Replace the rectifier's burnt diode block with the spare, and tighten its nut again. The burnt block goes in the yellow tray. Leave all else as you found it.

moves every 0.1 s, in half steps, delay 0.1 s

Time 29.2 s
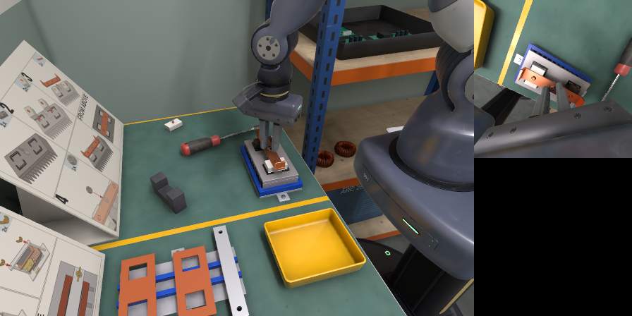C540 R512603381500600500419500558015e543467368

R500500500500562500500
R500500500500522500500
hold
R502498499500500500485
hold
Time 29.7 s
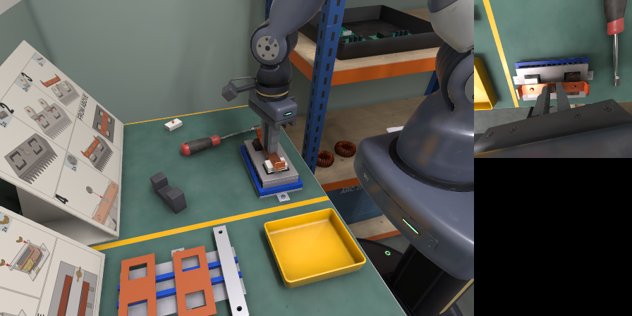C540 R512603381500600500455500589015e543467368

hold
hold
R500500500500492500500
R500500500500454500500
R500500500501414502500
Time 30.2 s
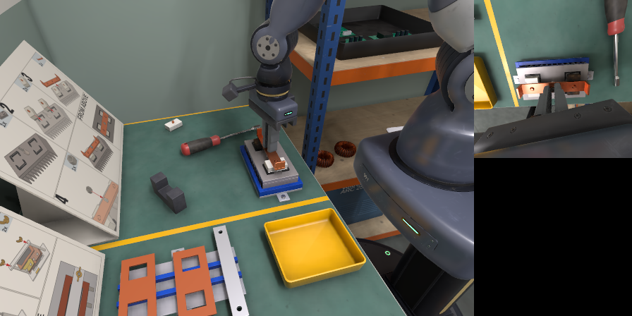C540 R512603381500600500453500588009e543467368

R500500500501396502500
R500500500500394500500
R500500500500394500500
R500500500500392500500
R500500500501392502500
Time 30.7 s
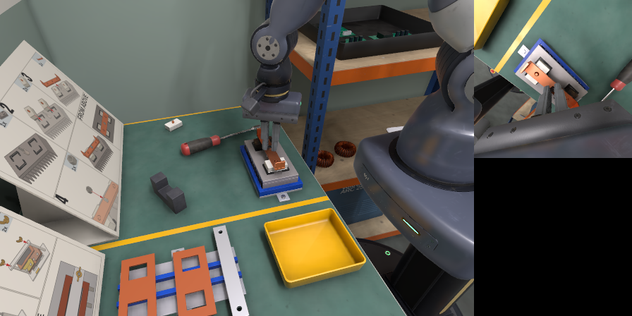C540 R512603381500600500402500517009e543467368

R500500500501392502500
R500500500500394500500
R500500500500392500500
R500500500500394500500
R500500500500394500500
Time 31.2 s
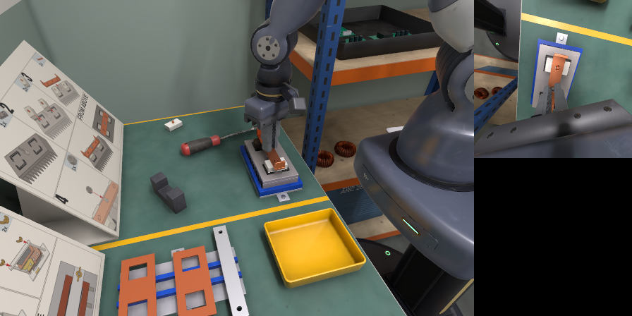C540 R512603381500600500433500426009e543467368

R500500500500392500500
R500500500500392500500
R500500500498392501500
R500500500499392503500
R500500500501394502500
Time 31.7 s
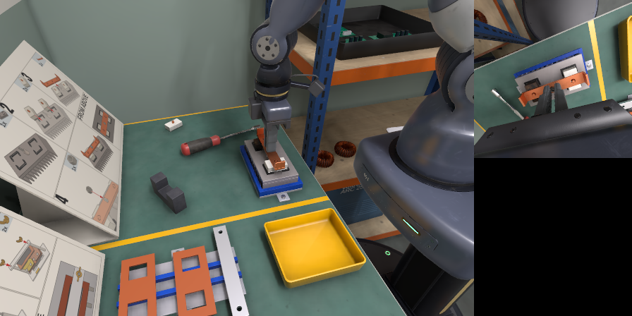C540 R512603381500600500527500404009e543467368

R500500500501392502500
R500500500500392500500
R500500500500394500500
R500500500500394500500
R500500500501392502500
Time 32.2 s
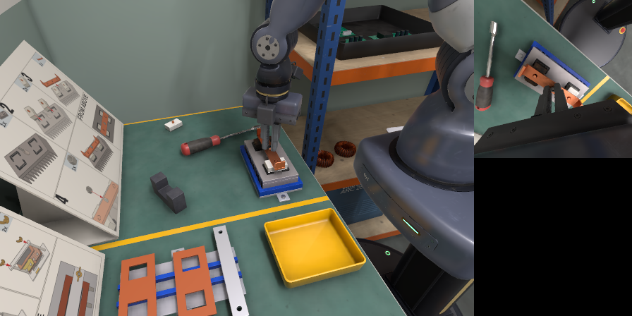C540 R512603381500600500596500471009e543467368

R500500500501394502500
R500500500501392502500
R500500500500392500500
R500500500500400500500
R500500500500438500500
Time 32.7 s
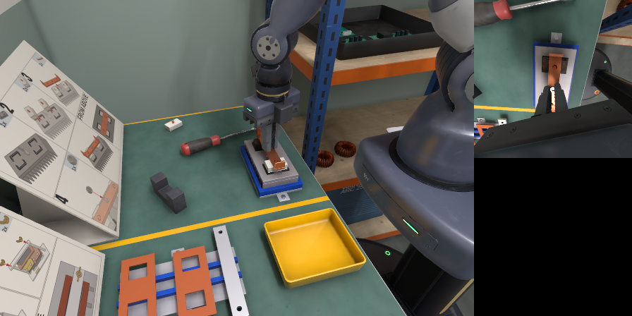C540 R512603381500600500569500572009e543467368

hold
hold
hold
R500500500498500501510
R500500500498500501506
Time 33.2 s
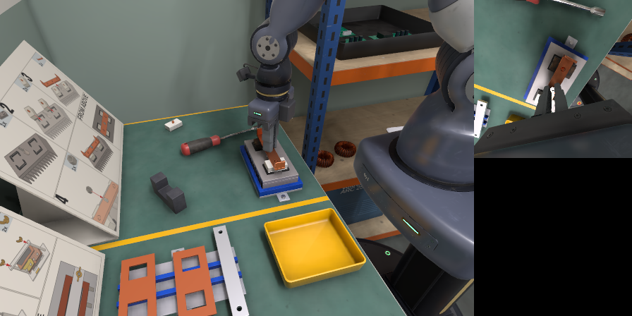C540 R512603381500600500555500584009e543467368

hold
hold
R503500501500524500500
R503500501502566499500
R500498500502596499500
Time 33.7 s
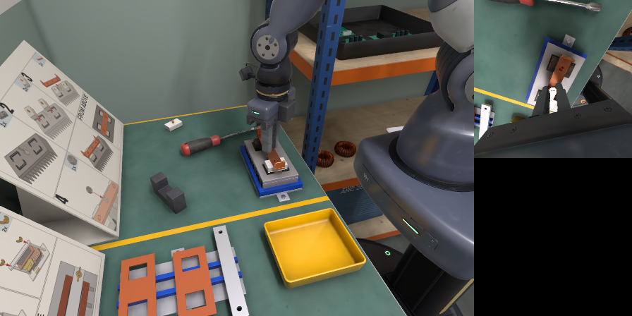C540 R512603381500600500566500575015e543467368

R499498498500606500500
R500500500500608500500
R503500501500608500500
R500500500500608500500
R500500500500606500500
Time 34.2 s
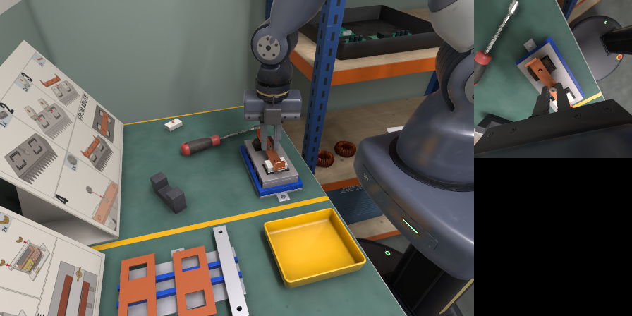C540 R512603381500600500599500486015e543467368

R500500500499606498500
R502498499499606498500
R502498499500606500500
R500500500500608500500
R500500500500608500500
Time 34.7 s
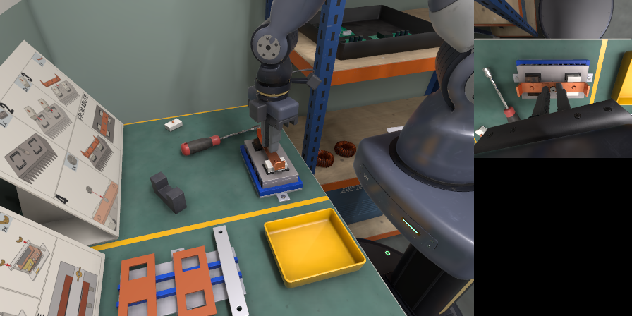C540 R512603381500600500541500409015e543467368

R500500500500606500500
R502500499500606500500
R502500499500608500500
R500498500500608500500
R500498500500608500500
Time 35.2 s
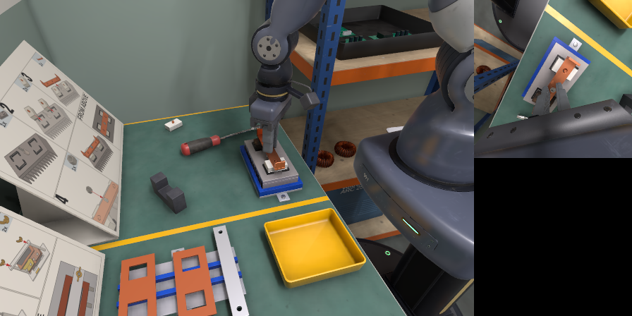C540 R512603381500600500437500422015e543467368

R500500500500608500500
R500500500498608501500
R500500500498606501500
R503498501499608498500
R503500501499608498500
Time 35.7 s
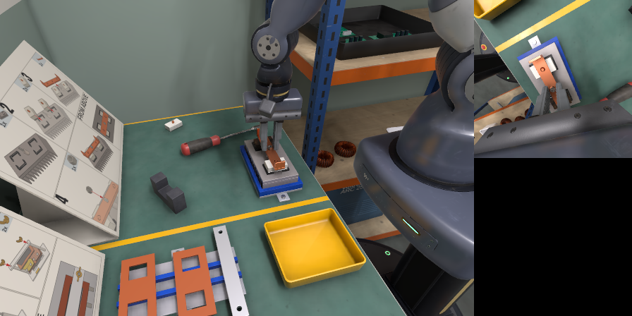C540 R512603381500600500400500501015e543467368

R500500500500608500500
R500500500500606500500
R500498500500606500500
R500498500500584500500
R502500499500540500500
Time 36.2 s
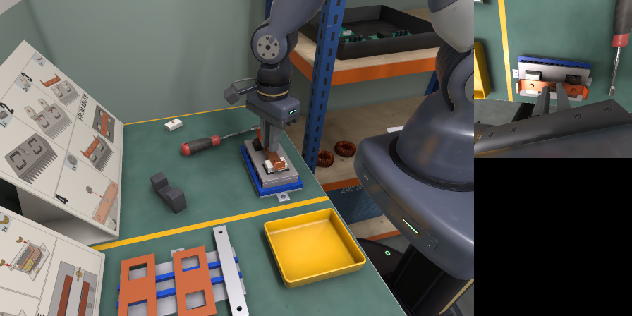C540 R512603381500600500446500584015e543467368

hold
hold
R500500500500500500485
hold
hold
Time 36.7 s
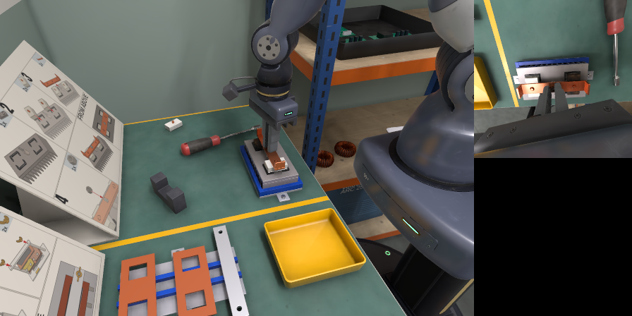C540 R512603381500600500455500589009e543467368

hold
R500498500500476500500
R500498500500432500500
R500498500500402500500
R500498500501394502500
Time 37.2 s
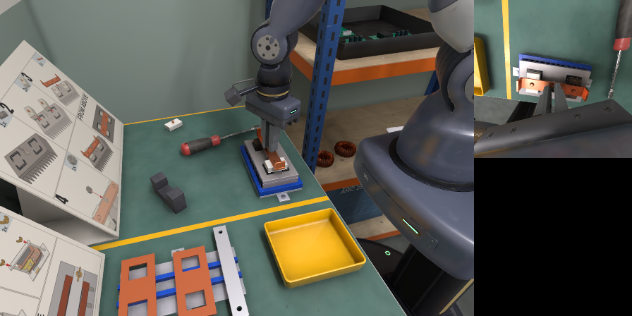C540 R512603381500600500428500570009e543467368

R500498500501394502500
R500498500500394500500
R500498500500394500500
R500498500500394500500
R500498500500392500500
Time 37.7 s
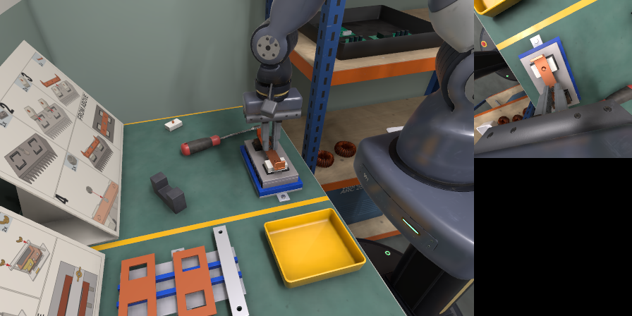C540 R512603381500600500403500478009e543467368

R500498500500392500500
R500498500500394500500
R500498500499392503500
R500498500499392503500
R503498501500392500500
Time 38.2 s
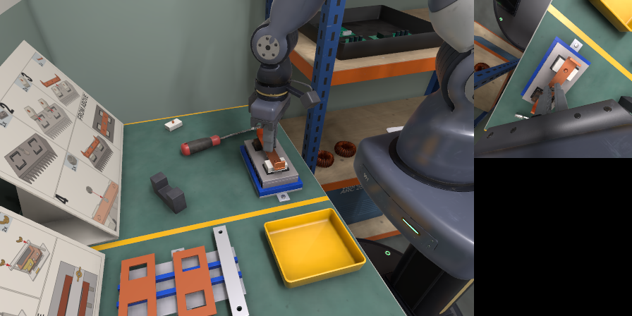C540 R512603381500600500467499406009e543467368

R503498501502394499500
R501498502500392500500
R500498500500392500500
R500498500501394502500
R500498500501394502500
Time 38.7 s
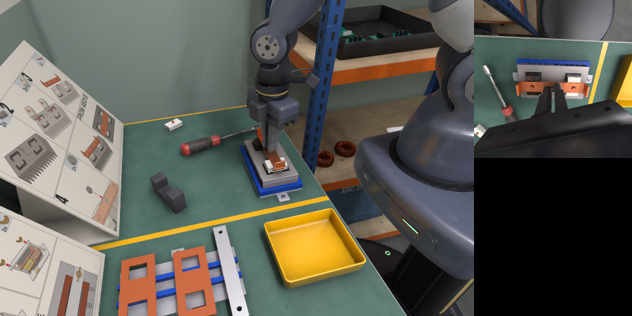C540 R512603381500600500562500422009e543467368

R500498500501394502500
R500498500500392500500
R500498500500392500500
R500498500501392502500
R500498500501392502500
